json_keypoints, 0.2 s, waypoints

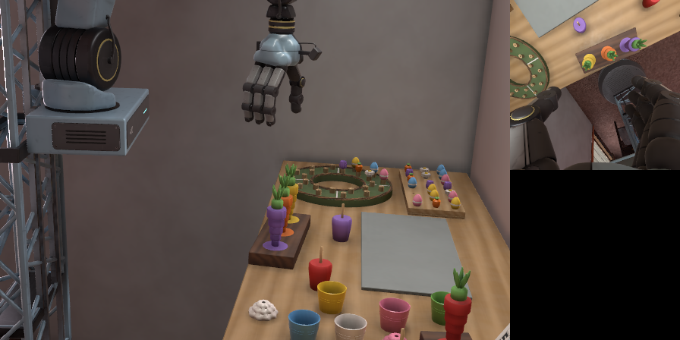R 497 78 307, 1 0 -100, -61 -79 -1, 122, tips 0 -74 176, 30 72 178, 0 72 179, -30 72 179. Base. Camera 416 -1494 636, 2 96 -29, 100 -1 3
{"arm": {"points": [495.6, 77.7, 426.9, 540.0, 134.5, 307.5, 453.1, 21.9, 306.4], "thumb": [0.0, -73.7, 176.4], "index": [30.3, 71.5, 178.2], "middle": [0.0, 71.8, 178.7], "ring": [-30.3, 71.7, 178.6]}, "base": [0.0, 0.0, 0.000]}

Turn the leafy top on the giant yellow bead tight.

{"arm": {"points": [488.5, 75.8, 436.8, 537.1, 138.6, 317.0, 440.4, 13.3, 316.6], "thumb": [0.0, -82.1, 176.4], "index": [30.3, 83.0, 178.2], "middle": [0.0, 82.8, 178.2], "ring": [-30.3, 82.8, 178.1]}}
